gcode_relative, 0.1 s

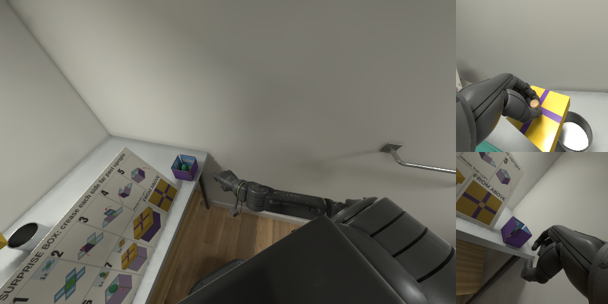R 432 -140 97, 47 17 -87, 81 30 50, 11, tips 14 23 90, 14 56 92, 5 36 62, -8 34 56, -18 33 50. L 504 583 186, 35 8 -93, 0 -100 -8, 12, tips 13 -26 105, 20 -50 106, 6 -51 105, -8 -34 50, -18 -34 45. Base. Head -26 49. Camera 123 -33 667, 59 -29 -75, -44 -90 0

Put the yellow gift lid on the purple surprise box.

T1 G91 G1 X0.0 Y0.0 Z0.0 A0.0 B0.0 C0.0 S11.2
T2 G91 G1 X17.5 Y-20.9 Z7.9 A-0.1 B-0.1 C-3.9 S0.0
